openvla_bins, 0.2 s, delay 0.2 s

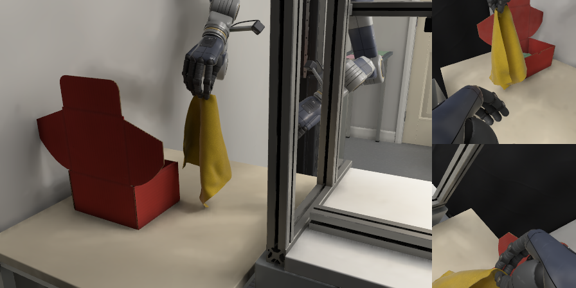R -24 -123 1060, -12 96 25, -32 20 -93, 0, tips 16 42 122, 21 56 125, 5 56 125, -13 52 122, -28 54 109. L 186 -23 1213, -38 69 62, 72 -21 67, 44, tips 15 -17 124, 21 -76 125, 4 -76 126, -12 -77 122, -28 -79 110. Base. Camera 549, -3 -94 -34

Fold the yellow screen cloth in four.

128 121 128 131 134 133 0 128 128 128 128 128 128 128 128 128 128 128 128 128 128 128 126 125 127 140 106 132 121 128 129 128 128 128 128 128 128 128 128 128 128 128 127 128 128 128 128
